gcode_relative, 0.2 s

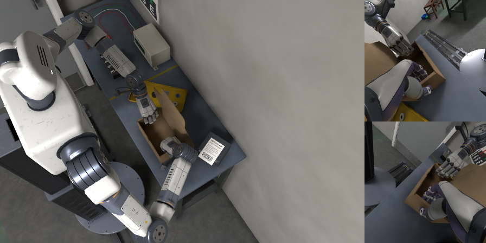R 368 -151 872, 0 0 -100, -10 100 0, 18, tips 15 32 123, 21 65 125, 4 66 125, -12 67 122, -27 69 109. L 368 64 870, -1 0 -100, 10 99 0, 19, tips 15 -31 123, 21 -65 125, 4 -66 125, -12 -67 122, -27 -69 109. Base. Camera 147 -582 2230, 24 36 -90, 84 -54 2

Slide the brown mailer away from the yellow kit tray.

T1 G91 G1 X0.0 Y0.3 Z-0.7 A0.0 B0.0 C0.0 S24.7
T1 M100 (thumb) 0.0 -3.9 1.2
T1 M100 (index) 0.0 1.7 0.4
T1 M100 (middle) 0.0 1.2 0.1
T2 G91 G1 X0.7 Y0.2 Z-0.4 A0.0 B0.0 C0.0 S24.0
T2 M100 (thumb) 0.0 3.9 1.2
T2 M100 (index) 0.0 -1.7 0.4
T2 M100 (middle) 0.0 -1.2 0.1
